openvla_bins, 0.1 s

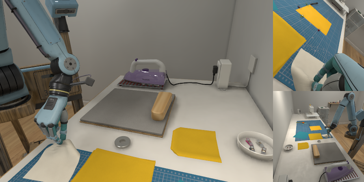R -241 153 540, 5 91 42, -27 41 -87, 0, tips 15 40 123, 17 54 124, 7 45 63, -10 43 56, -22 42 51. Camera 412, -5 -91 -42

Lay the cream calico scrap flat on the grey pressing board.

135 121 140 128 129 128 0 128 129 128 128 128 128 128 128 128 128 128 128 128 128 128
